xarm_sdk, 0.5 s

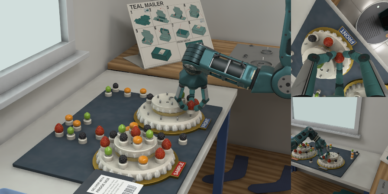R 386 -39 92, 13 -20 -97, -49 84 -24, 22, tips 0 -18 152, 16 9 152, -18 11 152. Base. Camera -253 1100 684, 54 -74 -40, -81 -59 1
arm.set_servo_cartesian([386.3, -39.3, 92.2, -166.1, 0.4, -149.9])
arm.set_gripper_position(127)
arm.move_thumb(0.0, -18.3, 152.0)
arm.move_index(16.1, 9.3, 152.1)
arm.move_middle(-18.3, 10.5, 152.1)
base.move(0.0, 0.0, 0.0)

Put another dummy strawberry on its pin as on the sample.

arm.set_servo_cartesian([385.2, -39.2, 87.6, -166.1, 0.4, -149.9])
arm.set_gripper_position(43)
arm.move_thumb(0.0, -9.9, 148.1)
arm.move_index(4.0, 2.8, 146.1)
arm.move_middle(-6.4, 4.2, 146.7)
base.move(-0.1, 0.0, 0.0)
